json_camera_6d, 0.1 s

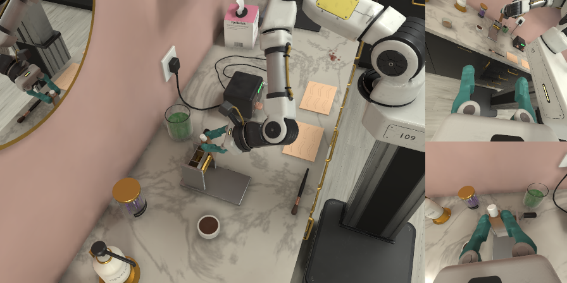R -8 0 922, -80 12 59, 23 -84 49, 18. L 543 185 607, -72 -13 68, 42 -86 28, 72. Camera 938, -6 -61 -79
{"right": {"position": [-0.008, 0.000, 0.922], "rotation": [-0.553, -0.531, -0.642, 0.233, -0.838, 0.493], "gripper": 0.018}, "left": {"position": [0.543, 0.185, 0.607], "rotation": [-0.546, -0.488, -0.681, 0.422, -0.862, 0.280], "gripper": 0.072}}

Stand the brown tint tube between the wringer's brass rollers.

{"right": {"position": [-0.024, -0.014, 0.931], "rotation": [-0.407, -0.606, -0.684, 0.317, -0.796, 0.516], "gripper": 0.000}, "left": {"position": [0.543, 0.185, 0.607], "rotation": [-0.545, -0.489, -0.681, 0.422, -0.862, 0.281], "gripper": 0.072}}
